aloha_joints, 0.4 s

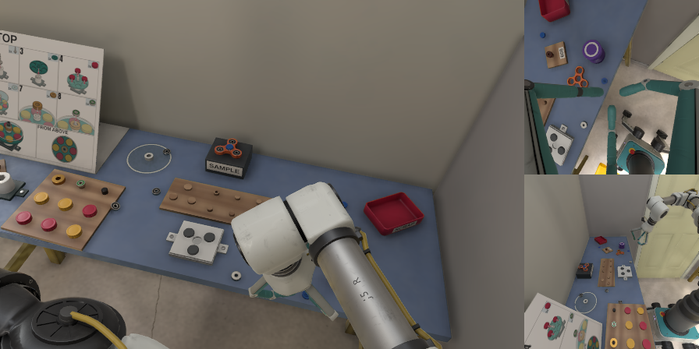R joints 69 105 -58 140 -106 82 42, 364 -427 897, 33 -25 -91, -94 2 -35, 31, tips 0 -22 168, 19 11 168, -18 11 167. Torso joints 261. Base. Camera -39 -403 1573, 70 15 -70, 28 -96 8
[1.211, 1.836, -1.017, 2.437, -1.848, 1.424, 0.732, 0.17, 0.000, -0.022, 0.168, 0.019, 0.011, 0.168, -0.018, 0.011, 0.167, 0.261, 0.000, 0.000, 0.000]

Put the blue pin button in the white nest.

[1.319, 1.776, -1.152, 2.481, -1.964, 1.427, 0.595, 0.17, 0.000, -0.022, 0.168, 0.018, 0.011, 0.168, -0.018, 0.011, 0.168, 0.262, 0.000, 0.000, 0.000]
